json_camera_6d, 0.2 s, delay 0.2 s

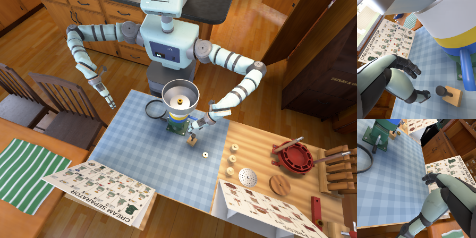R -397 -112 915, -3 47 88, 58 73 -37, 81, tips 13 -30 90, 18 108 91, 3 109 93. L 90 58 850, -4 46 89, 93 -30 20, 38, tips 13 -14 104, 20 -65 105, 5 -65 105. Base. Camera 970, 3 -47 -88
{"right": {"position": [-0.397, -0.112, 0.915], "rotation": [0.815, -0.499, 0.296, 0.579, 0.728, -0.367], "gripper": 0.081, "thumb": [0.013, -0.030, 0.090], "index": [0.018, 0.108, 0.091], "middle": [0.003, 0.109, 0.093]}, "left": {"position": [0.090, 0.058, 0.850], "rotation": [-0.359, -0.833, 0.422, 0.933, -0.302, 0.197], "gripper": 0.038, "thumb": [0.013, -0.014, 0.104], "index": [0.020, -0.065, 0.105], "middle": [0.005, -0.065, 0.105]}, "base": [0.000, 0.000, 0.000]}

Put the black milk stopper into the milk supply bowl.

{"right": {"position": [-0.397, -0.111, 0.916], "rotation": [0.815, -0.499, 0.295, 0.579, 0.728, -0.367], "gripper": 0.080, "thumb": [0.013, -0.030, 0.090], "index": [0.018, 0.108, 0.092], "middle": [0.003, 0.109, 0.093]}, "left": {"position": [0.090, 0.080, 0.892], "rotation": [-0.359, -0.832, 0.422, 0.933, -0.302, 0.198], "gripper": 0.039, "thumb": [0.013, -0.013, 0.104], "index": [0.020, -0.065, 0.105], "middle": [0.005, -0.066, 0.105]}, "base": [0.000, 0.000, 0.000]}
